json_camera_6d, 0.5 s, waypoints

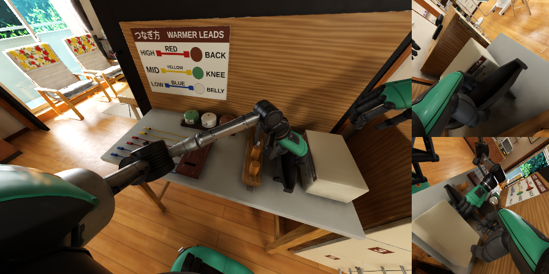R 434 -32 363, 8 53 84, -98 -12 16, 33, tips 15 23 125, 21 71 125, 4 71 125, -12 72 122, -27 74 109. L 273 82 480, 10 57 81, -95 -20 26, 36, tips 16 -21 123, 21 -74 124, 4 -70 125, -13 -76 121, -27 -84 111. Base. Camera 465, -5 -71 -71
{"right": {"position": [0.434, -0.032, 0.363], "rotation": [-0.190, 0.837, -0.513, -0.979, -0.122, 0.165], "gripper": 0.033, "thumb": [0.015, 0.023, 0.125], "index": [0.021, 0.071, 0.125], "middle": [0.004, 0.071, 0.125], "ring": [-0.012, 0.072, 0.122], "little": [-0.027, 0.074, 0.109]}, "left": {"position": [0.273, 0.082, 0.480], "rotation": [-0.308, 0.794, -0.524, -0.946, -0.198, 0.256], "gripper": 0.036, "thumb": [0.016, -0.021, 0.123], "index": [0.021, -0.074, 0.124], "middle": [0.004, -0.070, 0.125], "ring": [-0.013, -0.076, 0.121], "little": [-0.027, -0.084, 0.111]}, "base": [0.000, 0.000, 0.000]}

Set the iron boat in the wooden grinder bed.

{"right": {"position": [0.434, -0.032, 0.362], "rotation": [-0.190, 0.837, -0.513, -0.979, -0.121, 0.165], "gripper": 0.033, "thumb": [0.015, 0.023, 0.125], "index": [0.021, 0.071, 0.125], "middle": [0.004, 0.071, 0.126], "ring": [-0.012, 0.072, 0.122], "little": [-0.027, 0.074, 0.109]}, "left": {"position": [0.269, 0.034, 0.431], "rotation": [-0.307, 0.796, -0.521, -0.946, -0.197, 0.257], "gripper": 0.021, "thumb": [0.018, -0.056, 0.112], "index": [0.020, -0.053, 0.119], "middle": [0.004, -0.057, 0.120], "ring": [-0.012, -0.069, 0.120], "little": [-0.028, -0.088, 0.110]}, "base": [0.000, 0.000, 0.000]}
